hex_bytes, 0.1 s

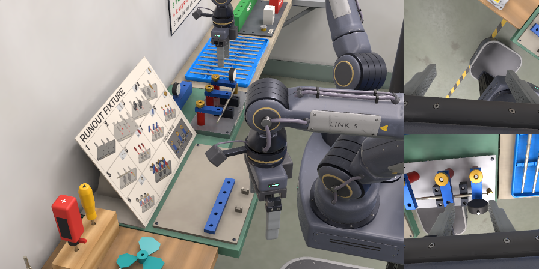R 37 799 1495, 0 100 -2, 30 1 95, 53. L 83 665 667, 0 100 0, -15 0 99, 110. Base. Camera 1775, -2 59 80, 100 4 0

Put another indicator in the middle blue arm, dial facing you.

8FD79F825800800800851800800800800800800000800800800
